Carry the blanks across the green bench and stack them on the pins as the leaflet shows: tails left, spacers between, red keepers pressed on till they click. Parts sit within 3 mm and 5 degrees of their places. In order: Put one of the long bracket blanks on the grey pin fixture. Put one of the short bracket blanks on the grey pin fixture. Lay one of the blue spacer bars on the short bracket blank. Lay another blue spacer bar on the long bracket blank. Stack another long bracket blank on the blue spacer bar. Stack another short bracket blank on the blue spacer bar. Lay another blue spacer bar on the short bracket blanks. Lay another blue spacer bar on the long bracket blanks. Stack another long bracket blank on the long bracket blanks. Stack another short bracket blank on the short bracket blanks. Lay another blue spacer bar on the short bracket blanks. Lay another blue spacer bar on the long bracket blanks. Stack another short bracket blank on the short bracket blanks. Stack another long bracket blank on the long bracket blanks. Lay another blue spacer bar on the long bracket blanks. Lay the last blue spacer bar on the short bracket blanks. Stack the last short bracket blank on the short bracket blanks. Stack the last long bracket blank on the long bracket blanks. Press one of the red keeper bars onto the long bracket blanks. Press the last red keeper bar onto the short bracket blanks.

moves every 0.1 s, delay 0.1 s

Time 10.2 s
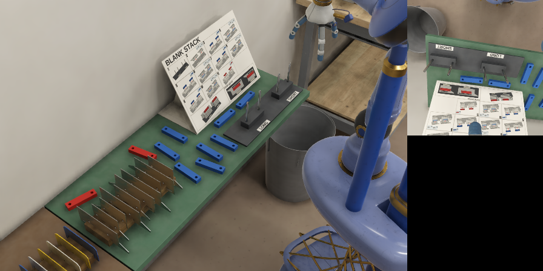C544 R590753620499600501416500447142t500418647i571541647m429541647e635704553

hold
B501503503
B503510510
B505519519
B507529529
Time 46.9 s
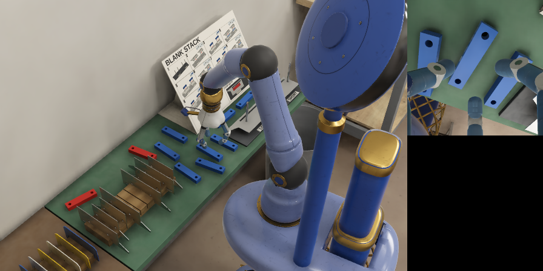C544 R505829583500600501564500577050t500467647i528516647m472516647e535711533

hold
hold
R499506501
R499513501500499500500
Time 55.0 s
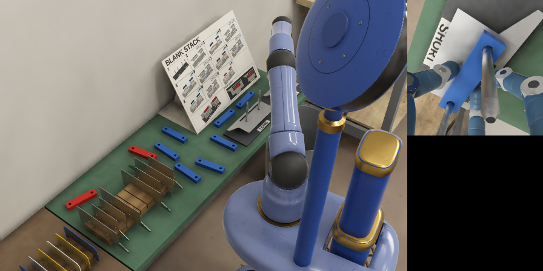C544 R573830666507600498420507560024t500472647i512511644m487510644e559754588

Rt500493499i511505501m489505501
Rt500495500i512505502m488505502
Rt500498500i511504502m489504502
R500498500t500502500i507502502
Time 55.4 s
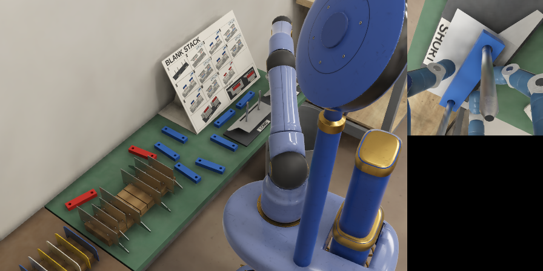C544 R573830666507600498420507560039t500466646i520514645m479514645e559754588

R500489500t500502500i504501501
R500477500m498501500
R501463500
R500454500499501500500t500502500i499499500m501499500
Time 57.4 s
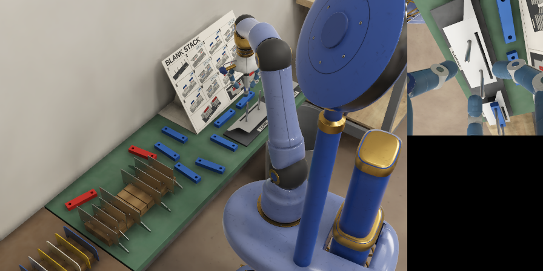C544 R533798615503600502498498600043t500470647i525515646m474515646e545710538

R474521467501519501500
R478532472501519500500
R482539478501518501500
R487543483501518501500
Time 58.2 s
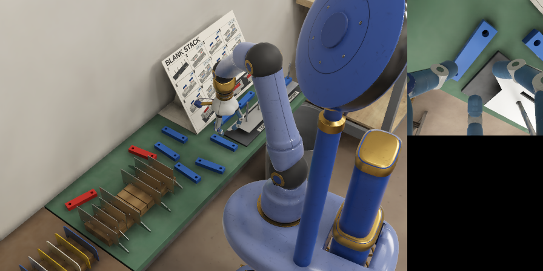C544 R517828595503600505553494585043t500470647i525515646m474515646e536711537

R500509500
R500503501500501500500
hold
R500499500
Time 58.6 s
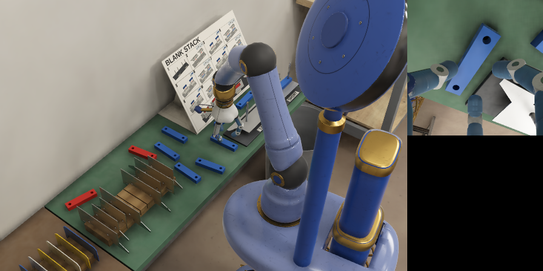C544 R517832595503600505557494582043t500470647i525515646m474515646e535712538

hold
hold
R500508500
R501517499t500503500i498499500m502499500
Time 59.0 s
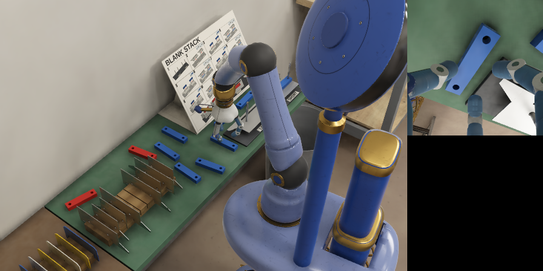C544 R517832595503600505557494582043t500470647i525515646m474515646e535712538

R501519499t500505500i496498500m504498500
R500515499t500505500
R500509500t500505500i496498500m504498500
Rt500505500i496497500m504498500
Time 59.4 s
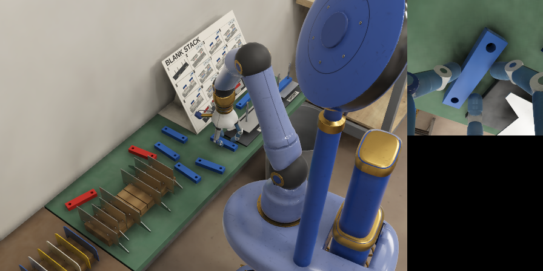C544 R517839594503600505557494582036t500475647i523514646m477513646e532715542

Rt500499500m499500500
Rt500499500i496497500
Ri495496500
Rt500502499i499499499m501499500
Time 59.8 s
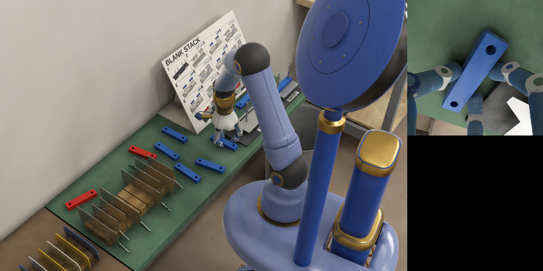C544 R517840594503600505557494582034t500474647i520512647m478513646e531715542

Rt500509497i492495496m509494497
Rt500516494i485490491m517490492
Rt500519492i480487488m521488489
Rt500519491i485487490m515489491
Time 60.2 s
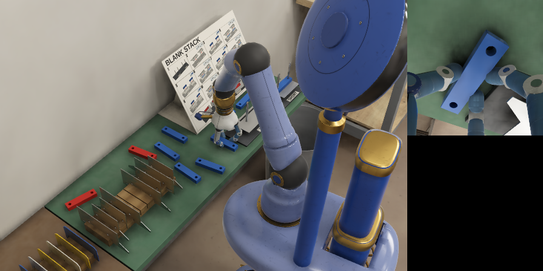C544 R517840594503600505557494582023t500476647i512511644m486511644e531715542

R500498500t500521490i492487493m507489495
R500490500t500519492i498486497m501489498
R500481500t500519491i499485497m500488498
R500475500
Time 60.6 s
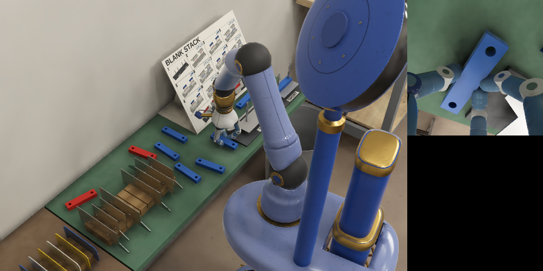C544 R517837594503600505557494582017t500476647i507511642m492510642e532714541

R500474500500500500500t500520491i499484496m500487497
R500483500
Ri501484496m499487498
hold
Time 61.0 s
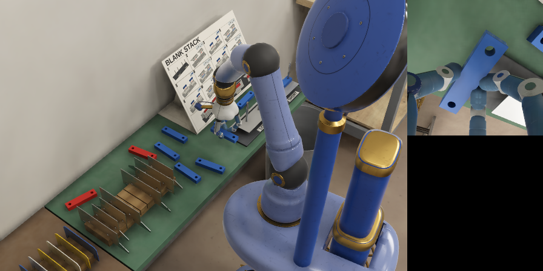C544 R517828594503600506557494582017t500475647i507510643m491509642e537711536

Rt500521490i502483496m498487498
R500499500
R500494500500497500500i503483497m496486498
R500489500500492500500
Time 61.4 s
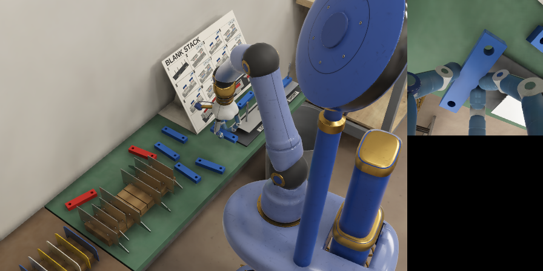C544 R517828594503600505556494582017t500475647i507509643m491509643e537711536

R501483500499487500500
R501478501499484499500
R502475503499482499500
R503475505498482499500t500523489i503485497
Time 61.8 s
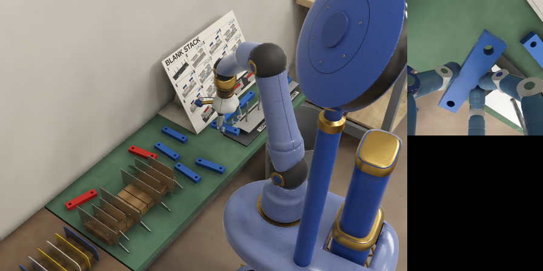C544 R518819595502600505535494594017t500474647i507508643m491508643e542708532

R506476508498481499500
R508477511498481500500
R510479512498482500500
R511481514499482499500
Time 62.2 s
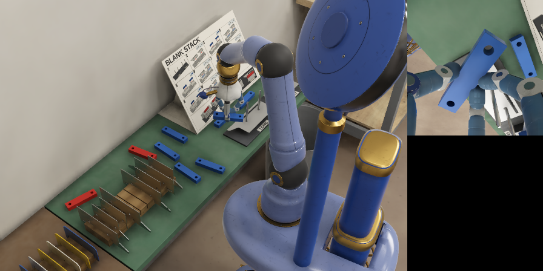C544 R520810598502600503511496599017t500474647i507508643m491508643e545708531

R512483515499481499500
R513485516499481499500
R514486517499481499500
R514487518499481499500
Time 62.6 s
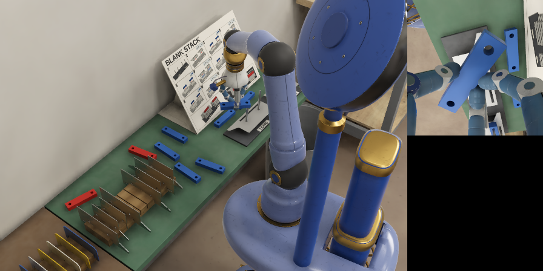C544 R526802605502600503482498598017t500474647i507508643m491508643e547708532

R515489519498481499500
R516491519498481499500
R516494519499482500500
R516496519499482500500
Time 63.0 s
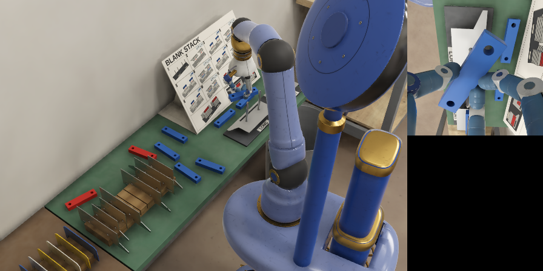C544 R533798613503600501455500589017t500474647i507508643m491508643e546709537

R516499520499481499500
R516503520499481499500
R513511516499482499500
R510516511500483499500
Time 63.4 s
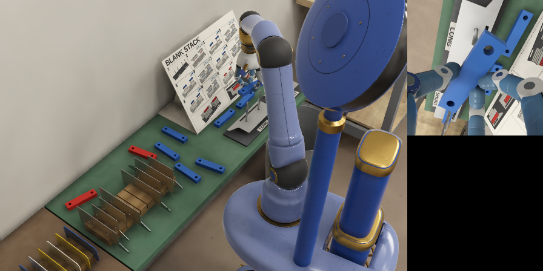C544 R539798622503600500432502573017t500474647i507508643m491508643e546712544

R505515506500486500500
R502512501500491500500
R500507500500495500500
hold
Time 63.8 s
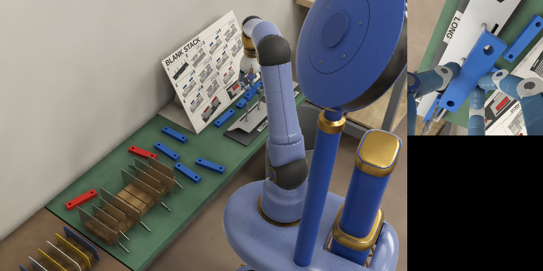C544 R541805624504600500419503559017t500474647i507508643m491508643e546714549

hold
hold
R501505499501500501500
R502512499
R501514500501500501500
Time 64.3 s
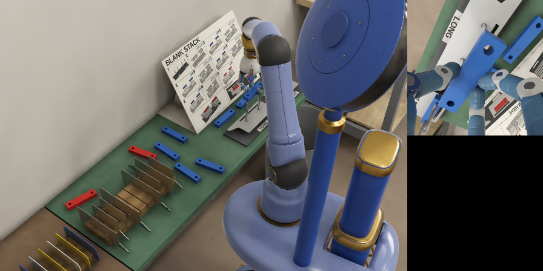C544 R541806624503600500419502558017t500474647i507508643m491508643e547714549

R500515500
R500522500
R500531499
R500537499
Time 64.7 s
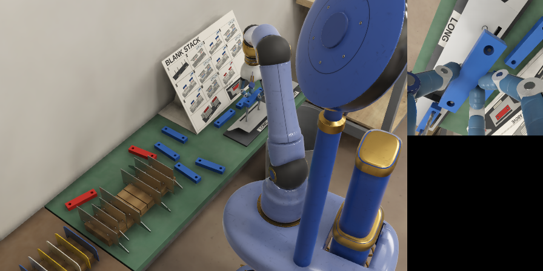C544 R542813624502600501419501558017t500474647i507508643m491508643e546715551

R500537499
R500530499
R501520499
R501510499
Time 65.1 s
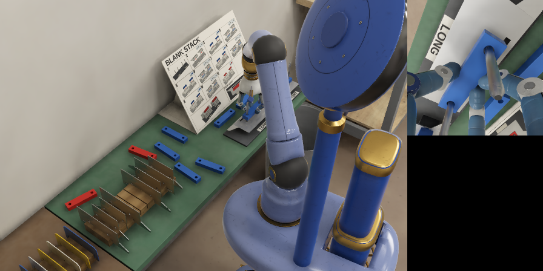C544 R542828624503600501419502558017t500474647i507508643m490508643e544719557

hold
hold
hold
R500499499t500512495i500494499m500496499
R500498499t500499500i499500500m501500500
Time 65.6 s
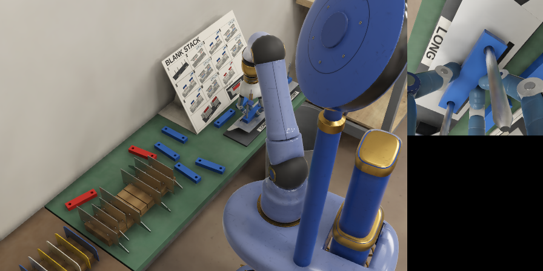C544 R542831624502600501419501558017t500474647i507509643m491508643e544720558

Ri501500500m499500500
R500498500t500498500i502500500m498500500
Rt500498500i503500500m497500500
Rt500498500i504501500m496501500
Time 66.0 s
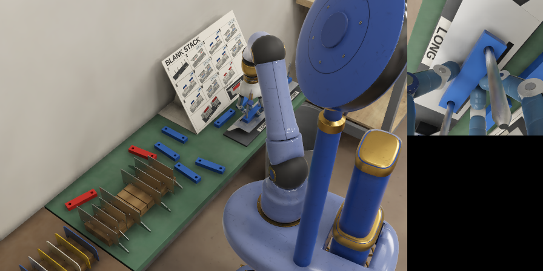C544 R541831624502600501419501558020t500472647i507510643m490510643e544720558

Rt500493500i517506502m486505502
Rt500495500i521507503m483506503
Rt500498499i516505502m487505502
R500499500t500502499i507502501m494502501
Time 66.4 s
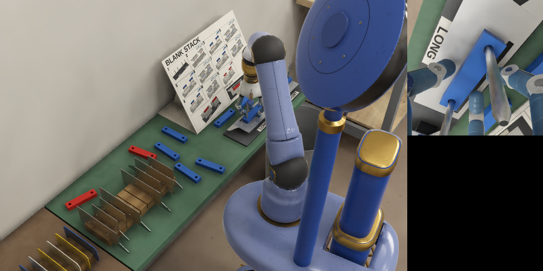C544 R542831624502600501419501558040t500466647i520514645m479513645e544720558

R500492500m498501501
R500482500t500501500
R500469500
R500458500t500501500i501500501
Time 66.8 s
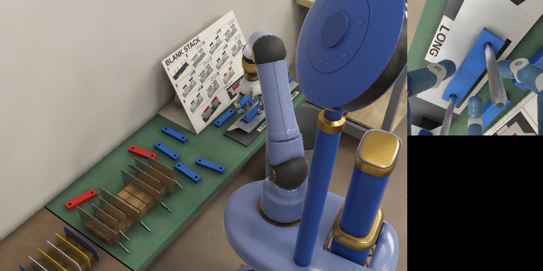C544 R542827624502600501419501558048t500468646i527517646m473516646e544719556

R499452500499497500500t500506500i496497501m505497500
R496450499499493500500t500512500i491494500m510494500
R483462491499489500500t500512500i489494500m510494500
R467479480499485500500i492495500
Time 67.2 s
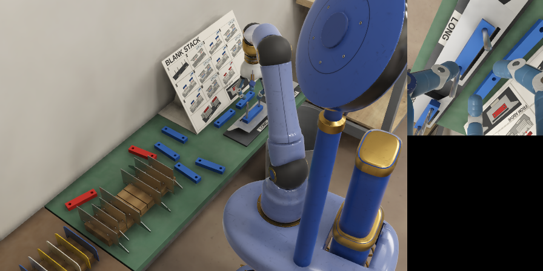C544 R541807623502600501416501554038t500474647i525514647m476514647e547714548

R457491474499483500500t500505498i493496497m507496497
R455496472500482500500t500502500i498499500m502498500
R456498471500482500500t500502500i496498499m503498499
R457498470499483501500t500508497i490494496m510494496
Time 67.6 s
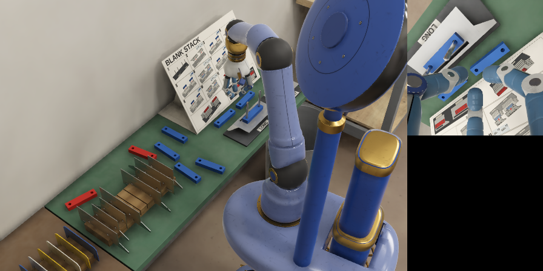C544 R525801613502600502405501532019t500483646i515509645m485509645e546710540

R458499470499483501500t500501501i499499501m501500501
R458499469499483501500t500503499i497498499m503498499
R459499467499482500500t500496502i504502503m496503503
R460499466499482500500
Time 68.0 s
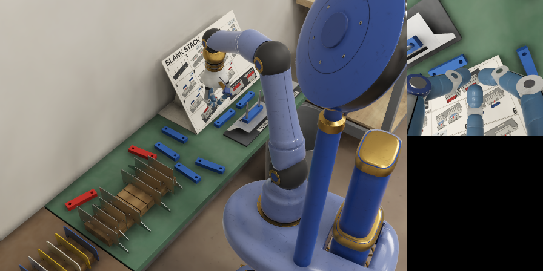C544 R506801600501600502400501507011t500486646i511507645m489506645e544709534

R461498466499483501500
R462498465499483501500
R463499463499483501500m499500500
R463500462499483501500
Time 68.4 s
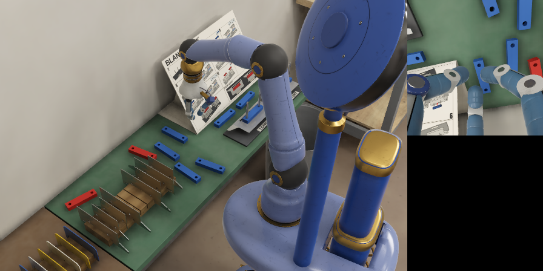C544 R487800582501600501403501477016t500484647i514508647m486508647e540708530

R465500461499483501500
R466500461499483500500
R467500460499483500500
R468501459499482501500
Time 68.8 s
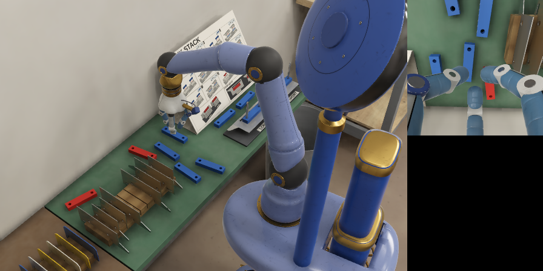C544 R471800565501600501412501453016t500484647i514508647m486508647e536709527

R471506459500482501500
R473514461500483501500
R479526471499484501500
R488536483499485501500
